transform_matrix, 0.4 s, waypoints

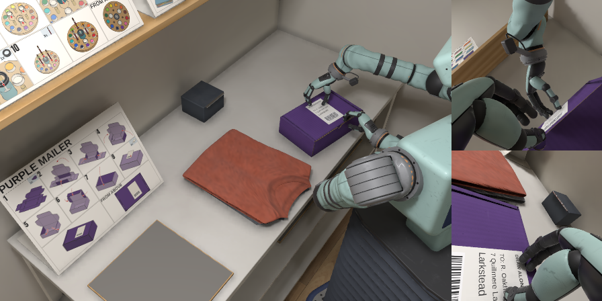R 564 -61 88, -11 8 -99, 54 84 1, 33, tips 13 16 104, 18 63 105, 3 61 105. L 421 -84 96, 79 11 -60, -59 -12 -80, 15, tips 13 -26 104, 18 -52 105, 3 -53 105. Base. Camera -343 845 1140, 60 -35 -72, -51 -86 0
right matrix: -0.837 0.537 -0.105 0.564 0.531 0.844 0.080 -0.061 0.132 0.011 -0.991 0.088; gripper: 0.033; thumb: 0.013 0.016 0.104; index: 0.018 0.063 0.105; middle: 0.003 0.061 0.105
left matrix: 0.161 -0.590 0.791 0.421 -0.987 -0.116 0.114 -0.084 0.024 -0.799 -0.601 0.096; gripper: 0.015; thumb: 0.013 -0.026 0.104; index: 0.018 -0.052 0.105; middle: 0.003 -0.053 0.105
base: 0.000 0.000 0.000

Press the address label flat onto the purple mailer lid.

right matrix: -0.836 0.536 -0.118 0.561 0.531 0.844 0.071 -0.061 0.138 -0.003 -0.990 0.081; gripper: 0.042; thumb: 0.012 0.016 0.104; index: 0.018 0.062 0.105; middle: 0.002 0.079 0.109
left matrix: 0.153 -0.606 0.780 0.417 -0.988 -0.094 0.121 -0.086 0.000 -0.790 -0.614 0.053; gripper: 0.003; thumb: 0.013 -0.036 0.101; index: 0.017 -0.047 0.103; middle: 0.003 -0.050 0.104
